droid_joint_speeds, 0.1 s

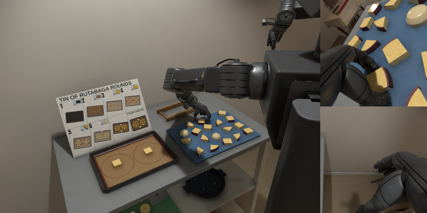R joints 123 13 -110 88 86 -69 77, 569 21 429, 0 0 -100, 100 0 0, 81, tips 13 -10 103, 18 89 104, 3 90 105, -11 90 102, -24 88 86. L joints 65 48 -104 55 142 -52 -103, 515 322 29, 0 0 -100, -16 99 0, 48, tips 12 -9 104, 19 -70 105, 5 -70 105, -8 -33 56, -18 -32 50. Torso joints 863. Base. Camera -582 280 781, 83 21 -51, 21 -98 -6

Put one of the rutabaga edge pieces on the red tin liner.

[-0.01, 0.00, 0.00, -0.01, 0.00, 0.00, -0.01, 0.00, 0.000, 0.000, 0.000, 0.000, 0.000, 0.000, 0.000, 0.000, 0.000, 0.000, 0.000, 0.000, 0.000, 0.000, 0.000, -0.01, -0.03, 0.01, -0.05, 0.01, -0.02, -0.01, 0.41, 0.000, 0.000, 0.000, 0.000, 0.000, 0.000, 0.000, 0.000, 0.000, 0.000, 0.000, 0.000, 0.000, 0.000, 0.000, 0.000, 0.000, 0.000, 0.00]
